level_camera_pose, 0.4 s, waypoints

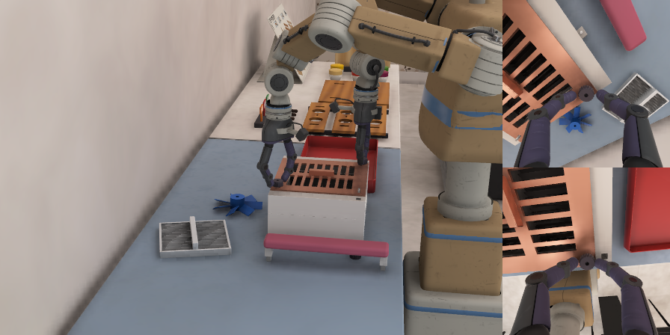R 279 653 1848, 0 100 0, 31 0 95, 24, tips 0 -20 145, 0 20 146. L 62 651 1696, 0 100 0, -70 0 -71, 30, tips 0 24 146, 0 -23 146. Base. Camera 1576, 0 35 94, 100 0 0
R570663712500600500531500595024t500500500i500500500 L516663674500600500430500429030t500500500i500500500 B500500500

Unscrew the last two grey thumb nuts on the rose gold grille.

R570663712500600500594500534023i500499500 L516663674500600500401500511031
